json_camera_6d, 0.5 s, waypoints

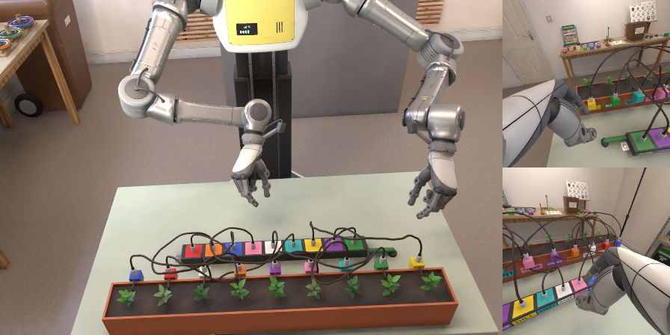R 26 83 1203, 37 88 30, -69 48 -54, 18, tips 15 26 134, 17 75 136, 7 47 80, -11 44 71. L 422 101 1108, -37 77 53, -21 -62 76, 17, tips 15 -27 134, 17 -75 136, 7 -47 80, -11 -44 71. Base. Camera 995, -6 -76 -65
{"right": {"position": [0.026, 0.083, 1.203], "rotation": [0.621, 0.005, -0.784, -0.689, 0.481, -0.542], "gripper": 0.018, "thumb": [0.015, 0.026, 0.134], "index": [0.017, 0.075, 0.136], "middle": [0.007, 0.047, 0.080], "ring": [-0.011, 0.044, 0.071]}, "left": {"position": [0.422, 0.101, 1.108], "rotation": [-0.905, -0.171, -0.390, -0.208, -0.621, 0.756], "gripper": 0.017, "thumb": [0.015, -0.027, 0.134], "index": [0.017, -0.075, 0.136], "middle": [0.007, -0.047, 0.080], "ring": [-0.011, -0.044, 0.071]}, "base": [0.000, 0.000, 0.000]}

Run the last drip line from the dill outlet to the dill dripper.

{"right": {"position": [-0.092, 0.060, 1.233], "rotation": [0.771, -0.086, -0.631, -0.472, 0.588, -0.657], "gripper": 0.018, "thumb": [0.015, 0.026, 0.134], "index": [0.016, 0.075, 0.136], "middle": [0.007, 0.047, 0.080], "ring": [-0.011, 0.044, 0.071]}, "left": {"position": [0.390, 0.039, 1.204], "rotation": [-0.856, -0.051, -0.515, -0.394, -0.581, 0.712], "gripper": 0.017, "thumb": [0.014, -0.027, 0.134], "index": [0.016, -0.075, 0.136], "middle": [0.007, -0.047, 0.079], "ring": [-0.011, -0.043, 0.071]}, "base": [0.000, 0.000, 0.000]}
